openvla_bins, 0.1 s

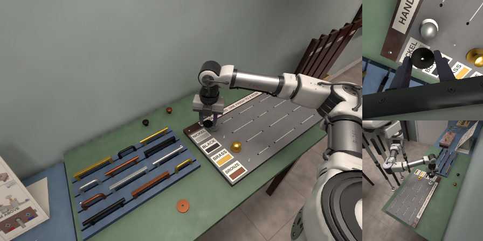R 110 7 712, 8 69 72, 96 14 -25, 41. Base. Camera 613, -8 -70 -71

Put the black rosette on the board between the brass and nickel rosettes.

142 136 127 127 117 116 71 128 128 128
